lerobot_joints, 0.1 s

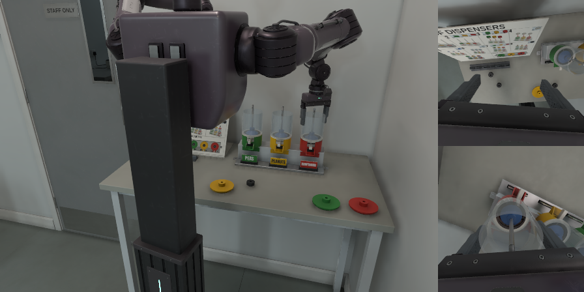R joints 101 25 -126 61 -66 23 -93, 617 -253 1077, 0 1 -100, -64 77 0, 91. L joints 129 32 -130 82 -78 34 132, 559 247 1261, 0 0 -100, 0 -100 0, 110. Torso joints 913. Base. Camera -650 -433 1491, 82 41 -39, 44 -90 -2
{"right_j1.pos": 100.6, "right_j2.pos": 25.4, "right_j3.pos": -125.6, "right_j4.pos": 60.9, "right_j5.pos": -66.4, "right_j6.pos": 23.2, "right_j7.pos": -92.5, "right_grip.pos": 82, "left_j1.pos": 129.0, "left_j2.pos": 31.5, "left_j3.pos": -129.6, "left_j4.pos": 81.9, "left_j5.pos": -78.2, "left_j6.pos": 34.4, "left_j7.pos": 132.4, "left_grip.pos": 100, "t1.pos": 912.6, "forward.pos": 0.0, "left.pos": 0.0, "turn_left.pos": 0.0}

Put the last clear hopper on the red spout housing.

{"right_j1.pos": 100.4, "right_j2.pos": 25.2, "right_j3.pos": -125.7, "right_j4.pos": 60.4, "right_j5.pos": -66.2, "right_j6.pos": 23.3, "right_j7.pos": -92.6, "right_grip.pos": 78, "left_j1.pos": 129.0, "left_j2.pos": 31.5, "left_j3.pos": -129.6, "left_j4.pos": 81.9, "left_j5.pos": -78.2, "left_j6.pos": 34.4, "left_j7.pos": 132.4, "left_grip.pos": 100, "t1.pos": 912.6, "forward.pos": 0.1, "left.pos": 0.1, "turn_left.pos": 0.0}
